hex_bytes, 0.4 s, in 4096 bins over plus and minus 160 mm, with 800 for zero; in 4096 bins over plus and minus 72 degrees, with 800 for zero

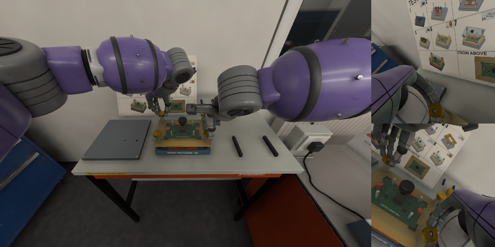R 77 295 305, 0 100 0, 1 0 100, 25, tips 11 26 125, 24 66 126, 6 65 125, -10 41 60. L -99 293 420, 0 100 0, 85 0 -53, 26, tips 15 -26 124, 24 -66 125, 6 -67 125, -10 -40 65. Base. Head 0 40. Camera 407, 0 65 76, 100 0 0

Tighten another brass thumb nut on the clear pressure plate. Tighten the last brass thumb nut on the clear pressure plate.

800800800800800800BF68008008008008008008008008008008008008027FE7FD8007FF96DEE08127297CB7F48767EB8008777DD8007FD7D7800800800800800
